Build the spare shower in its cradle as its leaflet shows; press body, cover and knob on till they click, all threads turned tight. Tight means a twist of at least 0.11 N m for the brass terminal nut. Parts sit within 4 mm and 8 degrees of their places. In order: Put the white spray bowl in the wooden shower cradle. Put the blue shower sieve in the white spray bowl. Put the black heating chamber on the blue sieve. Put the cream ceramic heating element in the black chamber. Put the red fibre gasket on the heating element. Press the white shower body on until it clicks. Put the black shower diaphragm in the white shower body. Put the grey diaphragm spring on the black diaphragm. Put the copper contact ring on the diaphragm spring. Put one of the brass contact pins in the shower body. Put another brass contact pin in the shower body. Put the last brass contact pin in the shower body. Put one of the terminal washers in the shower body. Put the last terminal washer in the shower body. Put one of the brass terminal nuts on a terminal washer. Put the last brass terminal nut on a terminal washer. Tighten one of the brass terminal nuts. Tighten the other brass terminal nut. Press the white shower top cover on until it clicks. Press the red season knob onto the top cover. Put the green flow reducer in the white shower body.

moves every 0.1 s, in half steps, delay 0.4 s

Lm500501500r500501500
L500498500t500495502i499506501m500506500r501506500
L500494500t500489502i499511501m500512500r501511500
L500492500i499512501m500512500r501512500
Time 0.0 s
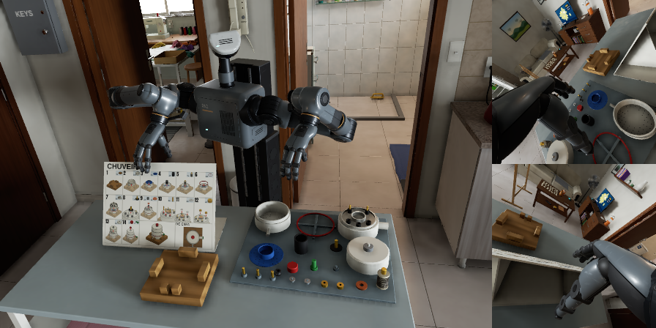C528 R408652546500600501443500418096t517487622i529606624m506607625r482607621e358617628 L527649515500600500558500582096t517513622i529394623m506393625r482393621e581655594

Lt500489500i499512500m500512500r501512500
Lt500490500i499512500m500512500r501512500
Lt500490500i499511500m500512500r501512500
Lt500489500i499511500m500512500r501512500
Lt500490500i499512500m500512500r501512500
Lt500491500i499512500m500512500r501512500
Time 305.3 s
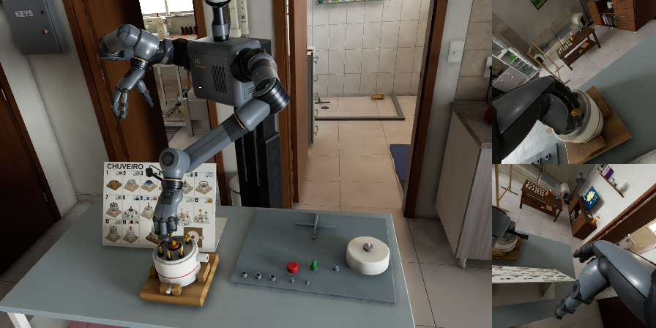C528 R398605554500600501435500424096t517487622i529606623m506607625r482607621e356569641 L426678477500600501507499600016t517469623i525436625m506436625r487458557e510593528

L499496497501398498500t500501500r500500504
L502500501502414496500t500495500i500505500m500506499r500500507
L501500503501436498500
Li499505500m500506500
L499498502498510499500t501496498i500501499m500503498r500501500
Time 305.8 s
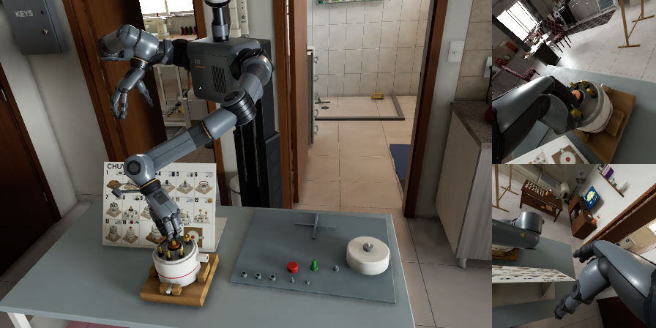C528 R398605554500600501435500424096t517487622i529606623m506607625r482607621e356570641 L426678476499600501418499557017t517469623i525436625m506436625r487459560e485602530

L499500502498548499500t501490497i500504498m500506497r500500497e558482470
L501500503500578500500t502485494i500507497m500508495
L501498503500594500500t501486496r500500497
L501498503500604500500m500508497r500500497
L501498503499608502500t500487496r500500497e599462480
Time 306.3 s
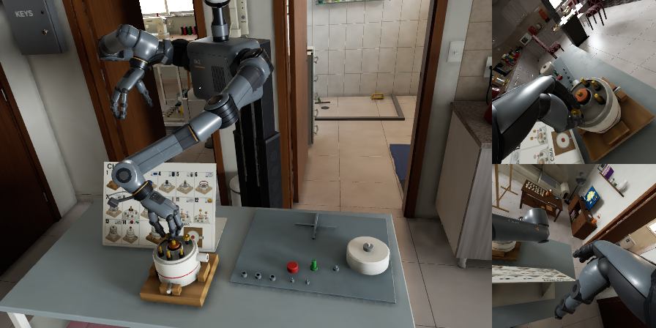C528 R398605554500600501435500424096t517487622i529606623m506607625r482607621e356570641 L426679476500600500405500532012t517467623i525439625m506438625r487460566e471606537

L503498503499610502500r500500497
L503498503500612500500r500500497
L502498501500612500500e581472503
L502498501501610503500r500499498
L502498501501602503500
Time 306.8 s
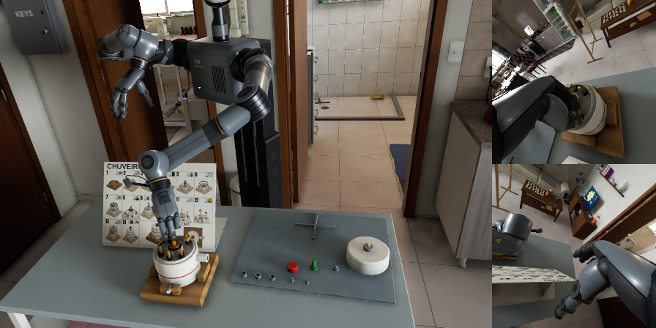C528 R398605554500600501435500424096t517487622i529606623m506607625r482607621e356570641 L426679477501600500469500595010t518466623i525440624m506439625r487460561e496598528

L502498501499594502500e521464502
L503498499499578502500r500499499
L501498498501556503500t500488496
L499498497500522500500t500495498i500503499m500503498
L498498499500484500500t500501500i500499500m500499500r500501501
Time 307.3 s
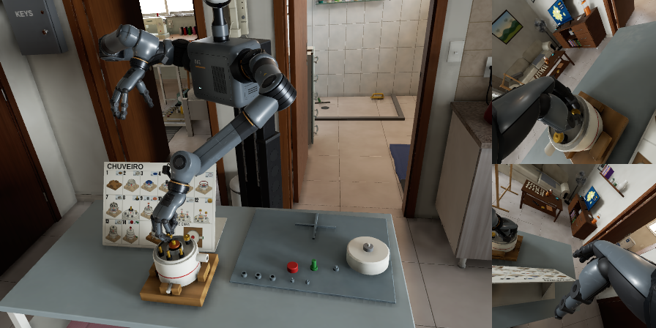C528 R398605554500600501435500424096t517487622i529606623m506607625r482607621e356570641 L427679477501600500564499577010t518465623i525440624m506439625r487459558e516591528

Re500500500 L498498499500448500500e520540504
L499498497500420500500t500501500i500498500m500498500
L499498497500404500500t500501500i500498500m500498500
L496498498498402499500t500501500i500498500
L496500498498402499500
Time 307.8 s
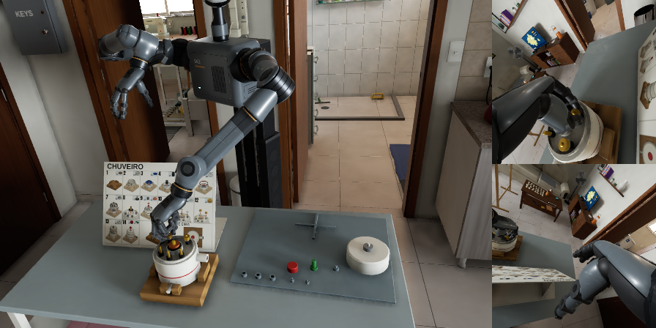C528 R398605554500600501435500424096t517487622i529606623m506607625r482607621e356569641 L427679477501600500579499562013t517467623i525439624m506438625r487458558e515585528

L497500497498402499500t500499500m500502499r500501504e432526496
L499500497499420497500t500496500i500504500m500506499r500501509
L500498500501444498500m500505500
L502500501501480498500t500501500i500504500m500499500r500500504
L501500503498516499500t500497499i500499500m500501499
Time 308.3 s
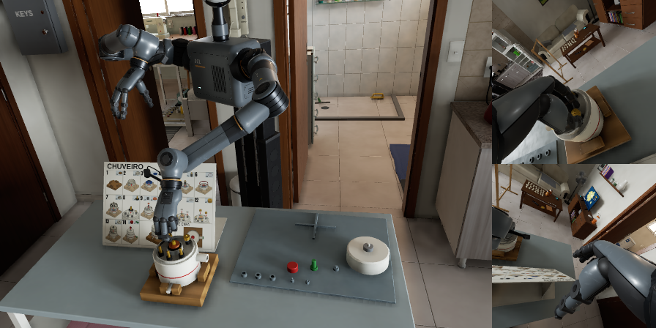C528 R398605554500600501435500424096t517487622i529606623m506607625r482607621e356569641 L426679477500600500503500600016t517469623i525437624m506435625r487459558e510596528

L502500501498552499500t501491498i500502499m500505498r500500498
L502500501500582500500t501487497i500504499m500507498r500500497e560474501
L504500502500596500500i500505499r500500497
L504500502500598500500t500488496i500505498m500506497r500500497
L502500501500582500500t499487495i500506498m500507497r500500497
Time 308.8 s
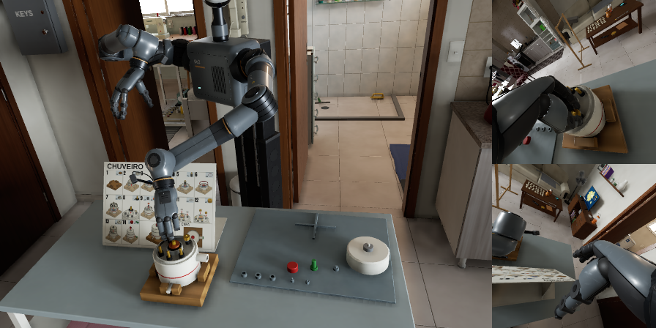C528 R398605554500600501435500424096t517487622i529606623m506607625r482607621e356570641 L426679477500600500481500598013t517468624i525439625m506437624r487460567e502599528

L502500501501558503500t499487495r500500497
L500498500501532503500r500500497e510482502
Lr500500497
hold
hold
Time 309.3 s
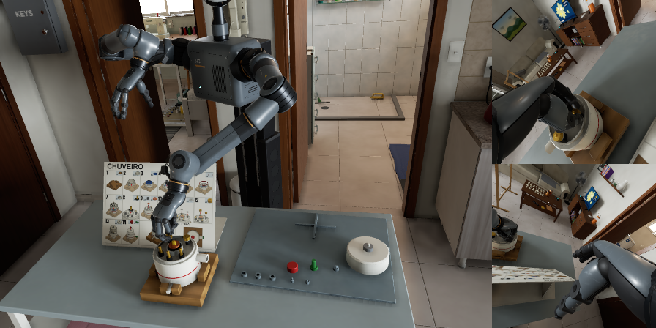C528 R398605554500600501435500424096t517487622i529606623m506607625r482607621e356569641 L427679477501600500557500582009t518465623i525440624m506439624r487460562e516593529

Lt499488496r500499499
Lt499495499i500503499m500503499
Lt500501500i500499500m500499500r500500501
Lt500501500r500501501
Lt500501500i500498500m500498500
Lt500501500i500498500m500498500
Lt500503500i500496500m500496500
Lt500504500
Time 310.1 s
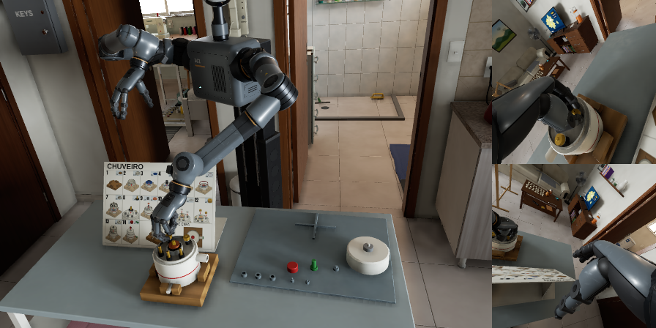C528 R398605554500600501435500424096t517487622i529606623m506607625r482607621e356569641 L426679477500600500564500577012t518467624i525439624m506438625r487459558e517591529

Lm500499500r500500502
Lt499502500i500499500r500500505
Lt499502500i500499500r500500505
L500500500500508500500r500500505
L501500498500518500500
L501500498500522500500r500500502
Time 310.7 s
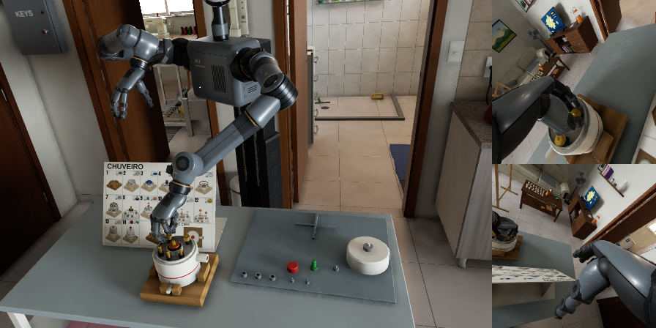C528 R398605554500600501435500424096t517487622i529606623m506607625r482607621e356569641 L426678477500600500564500577021t518471624i525435624m506433625r487460560e517591529

L498500499500522500500
L498500499500516500500
hold
hold
L502502501
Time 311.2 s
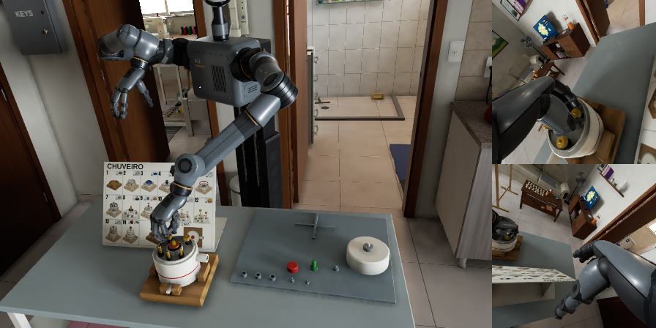C528 R398605554500600501435500424096t517487622i529606623m506607625r482607621e356569641 L426679477500600500573500568023t517473624i525434624m506434625r487460566e517590529

L502504501
L500506500
L500504500
L500502500
Lt500497500i500502500m500503500
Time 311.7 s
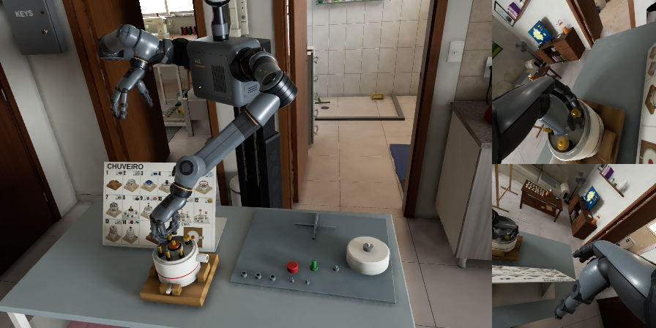C528 R398605554500600501435500424096t517487622i529606623m506607625r482607621e356569641 L427679477500600500577500564023t517473624i525434624m506434625r487460566e516589528

Lt500495500i500504500m500505500
Lm500505500
Lt499496500i500504500m500505500
Lt500501500i500504500m500505500
Lt500501500i500504500m500500499
Li500505500m500500499
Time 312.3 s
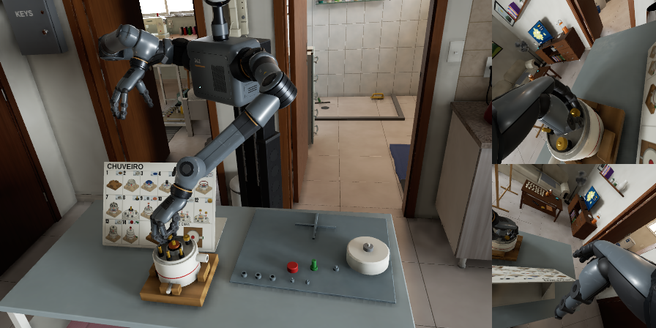C528 R398605554500600501435500424096t517487622i529606623m506607625r482607621e356569641 L426680477500600500576500564018t517470624i525436624m506436625r487460566e516590528

Lt500493498i500502499m500504498
Lt501483495i500505498m500509497r500499498
Lr500500497
Lt502483495i499507498m500509497r500500497
L500500500t502480494i499509497m500510496r500500497
Lt502479492i499510496m500511495r500500497
Lr500500497
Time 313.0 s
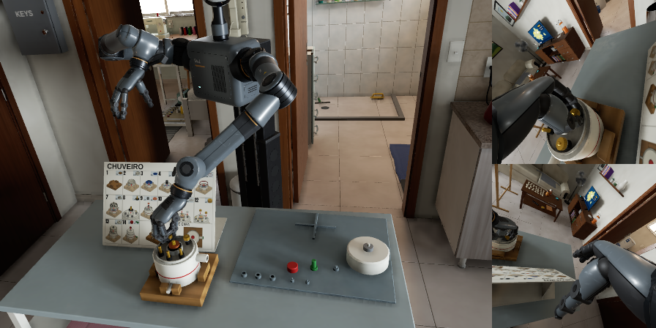C528 R398605554500600501435500424096t517487622i529606623m506607625r482607621e356569641 L426680477500600500576500564011t517468623i525441624m506441624r487460565e516590528

L500502500r500500497
Lt503480493
Lr500499498
hold
hold
Lr500499499
